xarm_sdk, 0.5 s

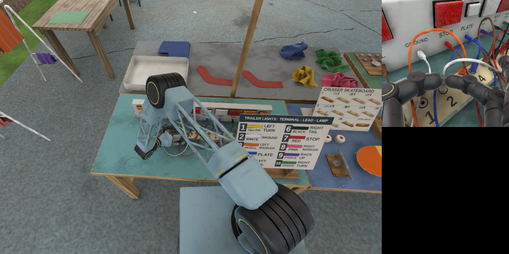R 649 269 915, 69 -63 -36, -68 -73 0, 4, tips 0 -18 158, 30 94 177, 0 10 161, -30 94 176. Base. Head -2 57. Camera 10 202 1912, 55 -2 -83, -3 -100 0
arm.set_servo_cartesian([648.6, 268.6, 915.2, 179.7, -69.2, -42.5])
arm.set_gripper_position(23)
arm.move_thumb(0.0, -17.6, 158.1)
arm.move_index(30.3, 94.3, 176.6)
arm.move_middle(0.0, 9.8, 160.7)
arm.move_ring(-30.3, 94.1, 176.1)
base.move(0.0, 0.0, 0.0)
head.move(-1.6, 56.6)

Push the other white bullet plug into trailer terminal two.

arm.set_servo_cartesian([648.5, 268.1, 910.1, 179.4, -69.1, -42.1])
arm.set_gripper_position(0)
arm.move_thumb(0.0, -8.2, 153.0)
arm.move_index(30.3, 94.1, 176.7)
arm.move_middle(0.0, -6.6, 151.2)
arm.move_ring(-30.3, 94.8, 176.1)
base.move(0.0, 0.1, 0.0)
head.move(-1.7, 56.6)
